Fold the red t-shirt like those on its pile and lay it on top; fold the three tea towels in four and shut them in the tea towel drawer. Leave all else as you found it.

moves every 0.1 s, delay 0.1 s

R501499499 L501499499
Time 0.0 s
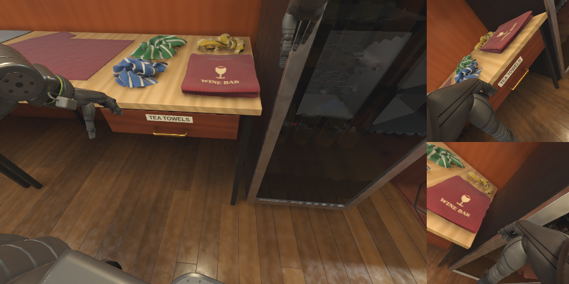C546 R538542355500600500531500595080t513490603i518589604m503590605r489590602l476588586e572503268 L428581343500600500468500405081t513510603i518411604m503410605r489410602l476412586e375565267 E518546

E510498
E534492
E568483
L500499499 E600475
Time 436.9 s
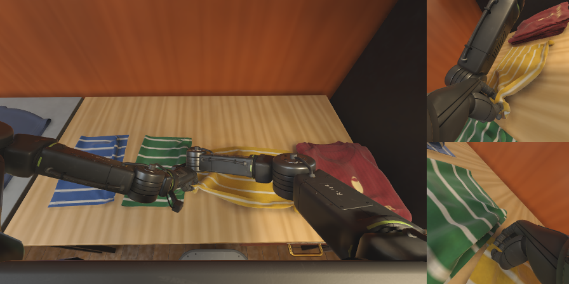C555 R478677347500600500485500599004t514535601i517550604m503552604r489550602l476552592e547605296 L480646304508599489444496418000t515456601i518452606m504468602r489461602l477461591e395570293 E500554

Rt499496502i500501501
Rt500497501r500498500l500498500
hold
Rt500497501
hold
Rt500499500i500500501m500499500
Rt501511496i500494498m500496499
Rt503525488i500486495m501492497r500499500
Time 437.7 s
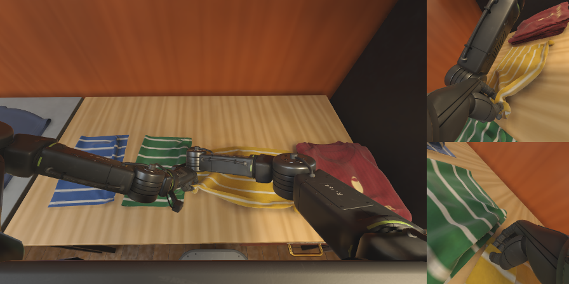C555 R478677347500600500485500599007t513531603i517550605m503551605r489547602l477549592e547605296 L480646304508599489444496418000t515456601i518452606m504468602r489461602l477461591e395570293 E500554

Rt505534477i499480490m501489495l500499500
Rt506531479i499481491r500499500
Rt506529480i498481491m500490496r500498500l500498500
hold
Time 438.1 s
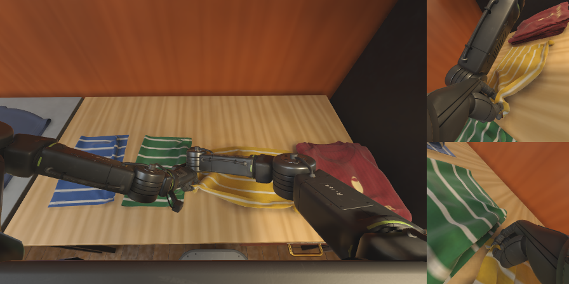C555 R478677347500600500485500599000t512540600i519547604m504548604r489546602l477548592e547605296 L480646304508599489444496418000t515456601i518452606m504468602r489461602l477461591e395570293 E500554

Ri498480490m500489496r500498500l500498500
Rt507528480i498479490
Rt507529480m501489495r500498500
Rm502489495l500499500
Rt507530479i498479489l500498500
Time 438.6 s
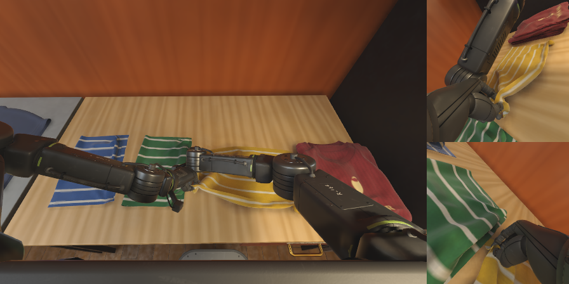C555 R478677347500600500485500599000t511540601i518547604m502547604r489544603l477545592e547605296 L480646304508599489444496418000t515456601i518452606m504468602r489461602l477461591e395570293 E500554

Ri498478489m502488495r501498500
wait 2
Rm500488494
Rt507531478
hold
R501501499
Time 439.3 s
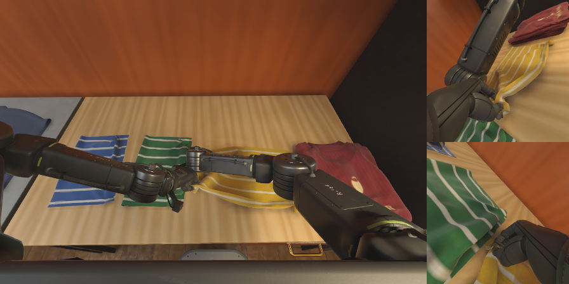C555 R478677347500600500485500599000t512540601i518547605m505547605r490542603l477544592e547605297 L480646304508599489444496418000t515456601i518452606m504468602r489461602l477461591e395570293 E500554

R501500500500500500500l500499500
R501497502i498477488m500487494 L501498500
R501493503501499500500 L501497500500501501500
R501488505 L500495499500502501500
R501483507502499500500r500499499 L500494499500502502500
R501479508502499500500 L500492499501502502500
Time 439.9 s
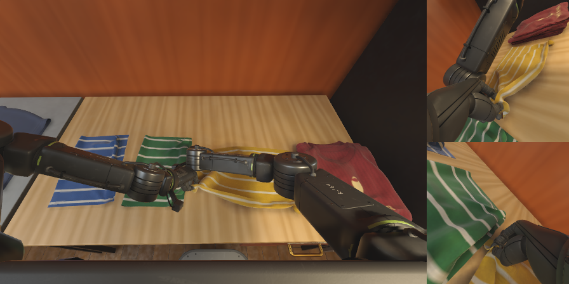C555 R478676348500600501484499599000t513540601i519546605m508548606r490542603l477543592e548604297 L480645304508599489443495418000t515456600i518452606m504468602r489461602l477461591e395569293 E500554

R501475510503499500500 L500491500501503502500
R500471511503499500500 L500489500500503502500
R500467513503498500500 L500486500500503502500
R500463514504498500500e506482512 L500484501500504503500
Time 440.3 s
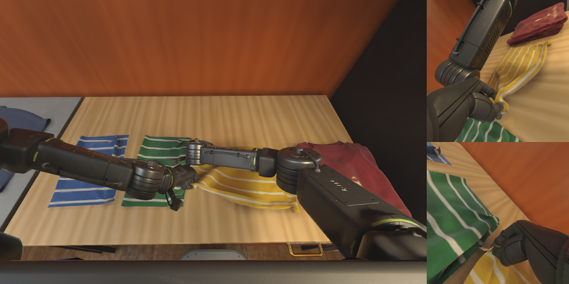C555 R478668351500600503483497599000t512540601i519546605m508548606r490541602l477543592e549601299 L480643305505599490441495420000t515456600i518452606m504468602r489461602l477461591e395567293 E500554

R501460514504498500500e507480513 L500481501501504503500
R501457514504498500500e507479513 L500479501501505503500
R500455514504498500500e507479512 L499477501500505503500
R500453513504497500500e507479512 L499474502500505502500
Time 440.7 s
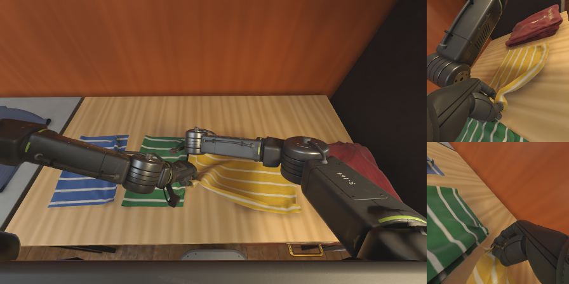C555 R478656356500600507481493598000t512540601i518546605m508548606r490541602l477543592e552596303 L479637305502599490437493422000t515456600i518452606m504468602r489461602l477461591e395561294 E500554

R500452513505496500500e507478511 L499472502499505501500
R500451512505496500500e507477511 L499469503499505500500
R500450512505496499500 L499467503499506499500
R500450512504496499500 L499464504499506499500
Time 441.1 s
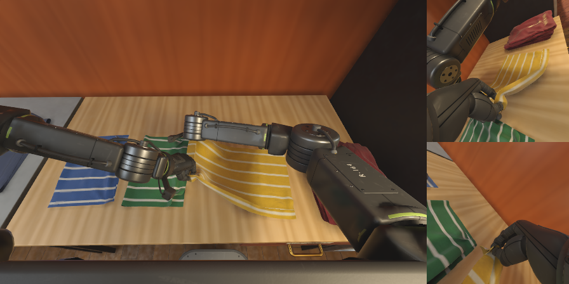C555 R478642361500599512478488597000t512540601i518546605m508548606r490541602l477543592e554589306 L479629306500599489433492426000t514456600i518452606m504468602r489461602l477461591e394553293 E500554

R501449512504496499500 L498461504499506499500e496463489
R501449511504495499500 L498459504498506499500e496463487
R501448510505495500500 L499458504498506499500e497464486
R501448510505496500500 L500457504498505499500
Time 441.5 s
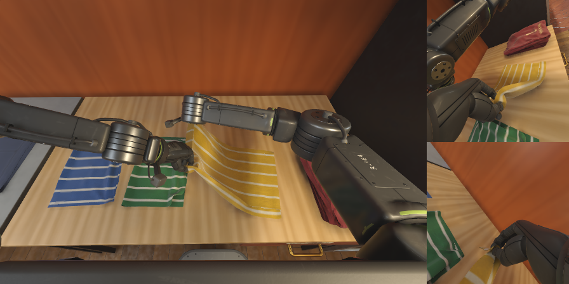C555 R478626365500599517473484595000t512540601i518546605m508548606r490541602l477543592e556581309 L478617308500599488428492431000t514456600i518452606m504468602r489462602l477461591e392542290 E500554

R501448509505496500500 L500456503499505500500
R501449508504496499500e502474506 L500456503499506500500
R500450507504496499500e501471506 L500457502498506500500
R500450507504496499500e502469505 L500458502498505499500t505472478
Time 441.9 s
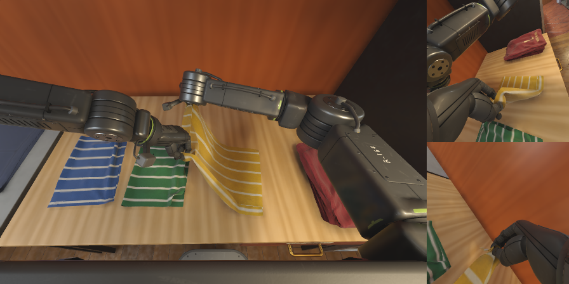C555 R477609368500598521469480593000t512540601i518546605m508548606r490541602l477543592e557573312 L477603309500599486425491435000t514456600i518452606m504468602r489462602l477461591e391532285 E500554

R501451506504496499500e502463505 L500459501499505499500
R501452506504497499500e500463504 L500459501
R502452505504497499500e500466503 L500459501499504500500
R501452505e500464501 L501459500499503500500i498527486e499496495
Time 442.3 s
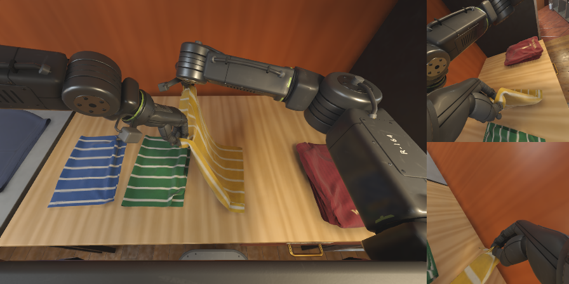C555 R477594370500597525464477590000t512539601i518546605m508548606r490541602l477543592e558562313 L477590311500599486421491439000t514455600i518451606m504468602r489462602l477461591e389527280 E500554

R502453505503497500500t507532477e500464500 L501458500499503500500e500490493
R501453505503497499500e499467499 L501458500499503500500e501488493
R501454505504497499500e498473498 L500459500499504499500e502488493
R501456504e496478498 L501461500
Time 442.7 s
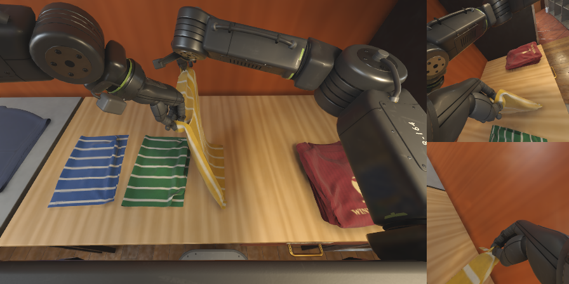C555 R477579371500596528461474588000t512539601i518546605m508548606r490541602l477543592e558551313 L477576312500599485419491441000t514455600i517451606m504468602r489462602l477461591e389524277 E500554

R502460504503498500500e496478498 L501463500500503500500
R502464503503498500500e497476497 L501466499500503500500
R502468503503498500500e498475496 L501470499
R502472502503498500500e498479496 L501474498499502500500
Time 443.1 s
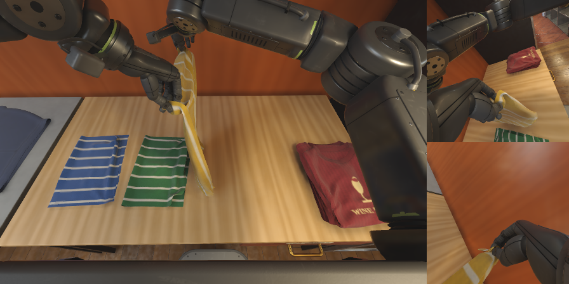C555 R477566372500595531459472587000t512539601i518546605m508548606r490541602l477543592e557543312 L477564313500599486418492444000t514455600i517451606m504468602r489462602l477461591e390521275 E500554

R502476502 L501478498499502500500
R502480502502499500500 L501482498
R502484502 L501485498
R502489501 L501490498
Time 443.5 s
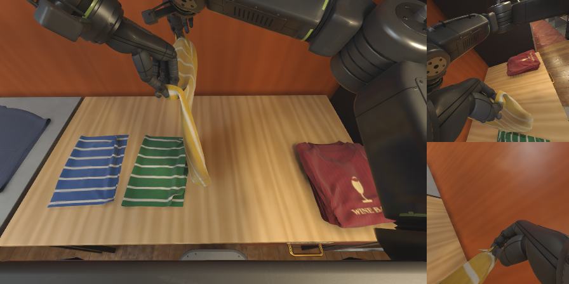C555 R477557373500594533457470585000t512539601i518546605m508548606r490541602l477543592e557537311 L477556313500599486416492446000t514455600i517451606m504468602r489462602l477461591e390519275 E500554

R502493501 L501494498
R502496501501500500500 L501497498
hold
hold
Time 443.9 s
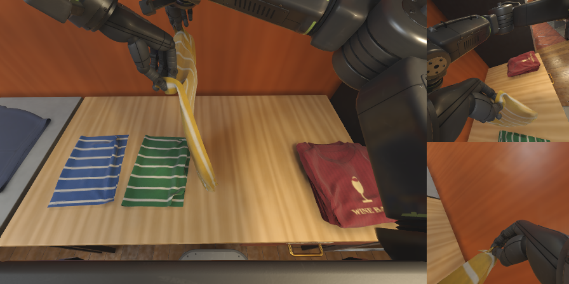C555 R477554373500594533457470585000t512539601i518546605m508548606r490541602l477543592e557535311 L477553313500599486416492446000t514455600i517451606m504468602r489462602l477461591e391518275 E500554

hold
L501501497
hold
hold
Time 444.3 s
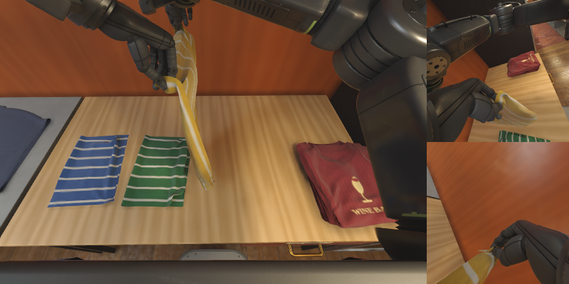C555 R477554373500594534457469585000t512539601i518546605m508548606r490541602l477543592e557535311 L477553314500599486416492446000t514455600i517451606m504468602r489462602l477461591e391518275 E500554

hold
hold
hold
hold
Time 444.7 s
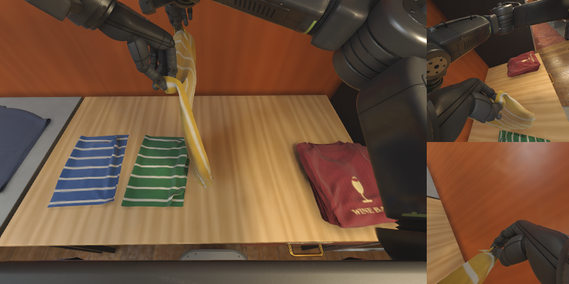C555 R477554373500594534457469585000t512539601i518546605m508548606r490541602l477543592e557535311 L477553313500599486416492446000t514455600i517451606m504468602r489462602l477461591e391518275 E500554

hold
hold
hold
hold
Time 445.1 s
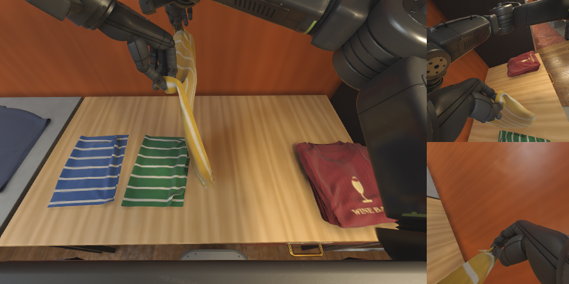C555 R477554373500594534457469585000t512539601i518546605m508548606r490541602l477543592e557535311 L477553313500599486416492446000t514455600i517451606m504468602r489462602l477461591e391518275 E500554

hold
hold
hold
hold
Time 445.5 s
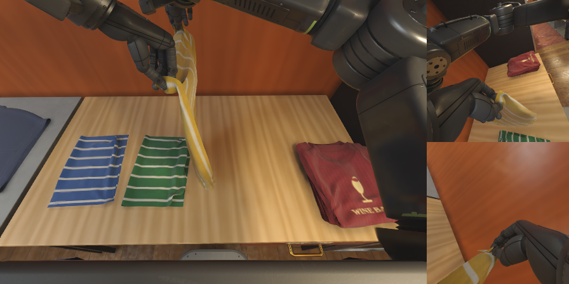C555 R477554373500594534457469585000t512539601i518546605m508548606r490541602l477543592e557535311 L477553313500599486416492446000t514455600i517451606m504468602r489462602l477461591e391518275 E500554

hold
hold
hold
hold
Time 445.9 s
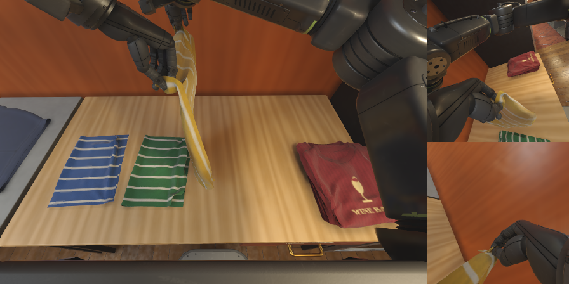C555 R477554373500594534457469585000t512539601i518546605m508548606r490541602l477543592e557535311 L477553313500599486416492446000t514455600i517451606m504468602r489462602l477461591e391518275 E500554

hold
hold
hold
hold
